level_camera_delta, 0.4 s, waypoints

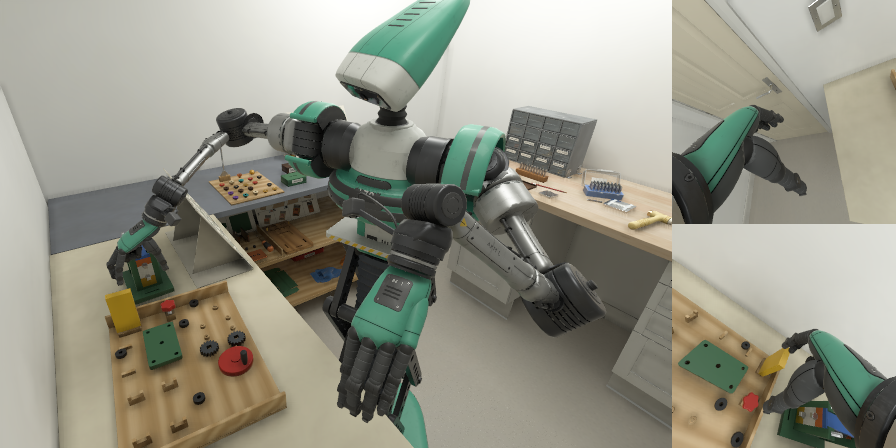R -479 578 784, -1 100 0, -85 -1 -53, 90, tips 15 -6 124, 24 99 126, 6 99 126, -10 40 66, -21 39 59. L 52 397 341, 0 100 0, 55 0 84, 96, tips 15 12 123, 21 -106 124, 4 -106 125, -13 -107 122, -28 -104 102. Base. Camera 1631, 1 48 88, 100 -2 0

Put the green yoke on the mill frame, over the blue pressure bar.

R533548442500502500499t500500500i500500500m500500500r500500500l501500500 L500500500 B500500500
